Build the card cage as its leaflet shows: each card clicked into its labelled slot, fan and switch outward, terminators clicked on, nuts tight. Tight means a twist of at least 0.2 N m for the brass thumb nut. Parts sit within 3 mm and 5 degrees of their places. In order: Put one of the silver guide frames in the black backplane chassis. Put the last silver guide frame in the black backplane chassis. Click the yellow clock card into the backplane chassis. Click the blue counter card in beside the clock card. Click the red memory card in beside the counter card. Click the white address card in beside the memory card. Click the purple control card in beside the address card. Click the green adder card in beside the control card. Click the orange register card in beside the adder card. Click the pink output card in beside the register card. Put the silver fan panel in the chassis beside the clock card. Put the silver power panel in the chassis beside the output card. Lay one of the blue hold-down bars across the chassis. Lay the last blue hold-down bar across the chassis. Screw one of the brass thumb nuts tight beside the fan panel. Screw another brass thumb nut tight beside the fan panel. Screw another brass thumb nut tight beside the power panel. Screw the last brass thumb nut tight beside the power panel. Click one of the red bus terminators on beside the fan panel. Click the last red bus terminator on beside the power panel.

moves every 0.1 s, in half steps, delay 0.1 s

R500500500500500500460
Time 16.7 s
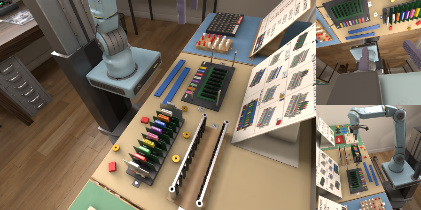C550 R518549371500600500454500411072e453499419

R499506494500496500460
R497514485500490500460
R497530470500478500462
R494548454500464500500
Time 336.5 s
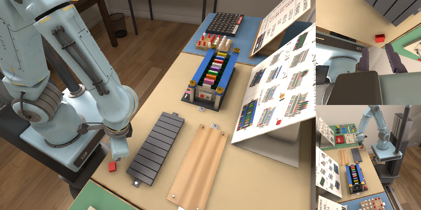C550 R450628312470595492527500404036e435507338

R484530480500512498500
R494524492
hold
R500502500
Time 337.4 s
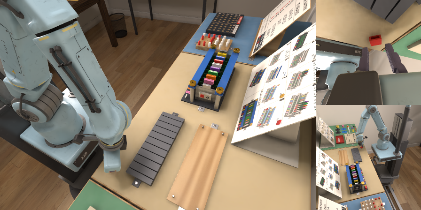C550 R448634309471596494521500402036e440510335

R499524498
R495528497
R493526496
R495518495
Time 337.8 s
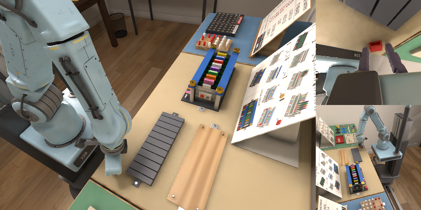C550 R447639308471596494521500402036e445514333

hold
R500502498
hold
hold
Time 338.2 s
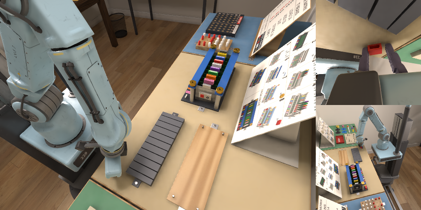C550 R447641308472596494521500402036e446514332

R500500500500500500464
hold
hold
hold
hold
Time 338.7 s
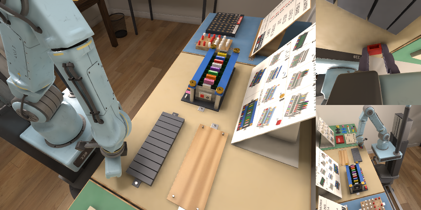C550 R447641308472596494521500402027e446514332

hold
R500492500
R500480500
R501464502
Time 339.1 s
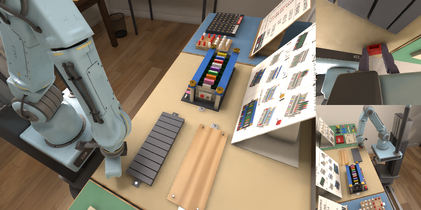C550 R447639308472596494521500402027e444513333

R504450507500498500500
R511452523500496500500
R519472543500492500500
R527492552500488500500
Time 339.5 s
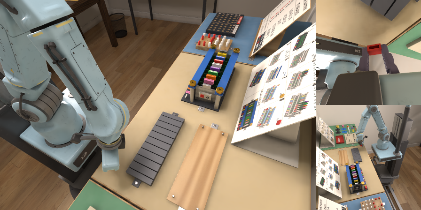C550 R449630311472596493524500403027e435507338

R523504549502488500500
R518514537502492500500
R508522516
R503526505
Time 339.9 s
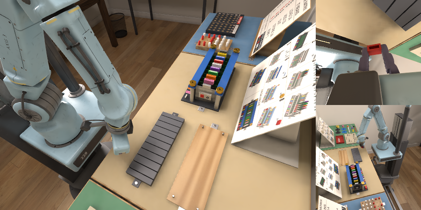C550 R453631320472596492531500405027e438509342

R500526502
R500524500
R500522498
R500516500
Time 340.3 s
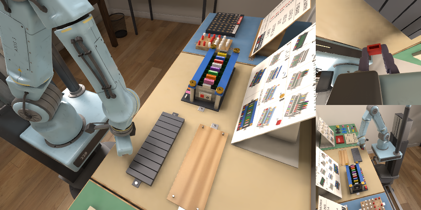C550 R453636321472596492531501405027e443511341

hold
hold
hold
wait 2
R500504498
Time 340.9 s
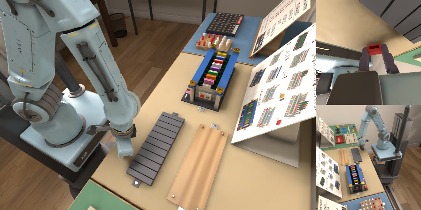C550 R453638321472596492530501405027e445513341

R500508498
R500510498500498502500
R500510498
R500506500
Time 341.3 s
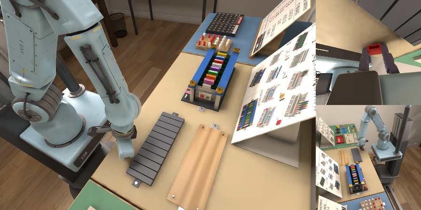C550 R453640320472595491531501405027e447514341

hold
hold
hold
R500500500500500500510
R500500500500500500506
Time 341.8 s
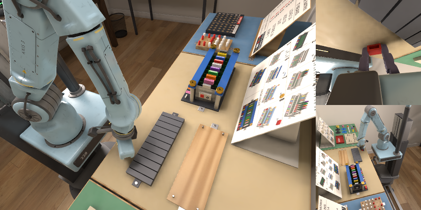C550 R453640321472595491531501405027e447514341

hold
hold
R502492500
R505480505
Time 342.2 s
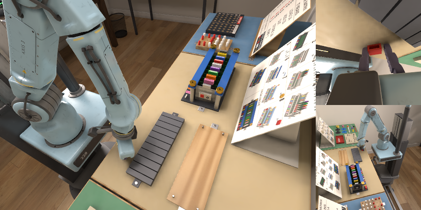C550 R454640321472595491531501405033e447514341

R507472506
R509468506
R507474504
R504488501
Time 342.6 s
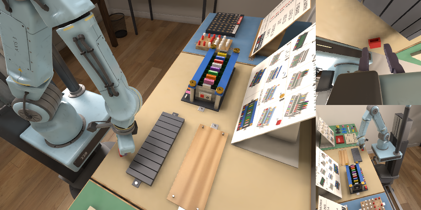C550 R455634322472596491531501405033e442511342

hold
hold
hold
hold
R500488500
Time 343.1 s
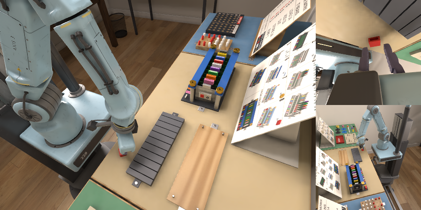C550 R455633322472595491531501405033e441510342

R500476500
R500458500
R500448500
R500454500
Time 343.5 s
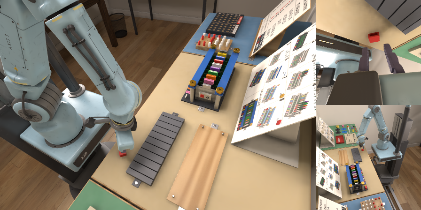C550 R455628322472595491531501405033e435507343

R500470500
R500486500
hold
hold
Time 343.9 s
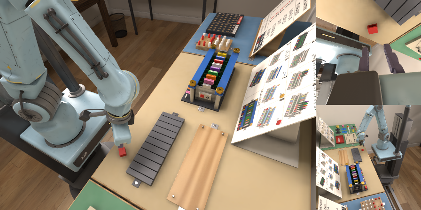C550 R455621322472596491531501405033e428504343

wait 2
B500501500
B500509500
B500522500
B500536500
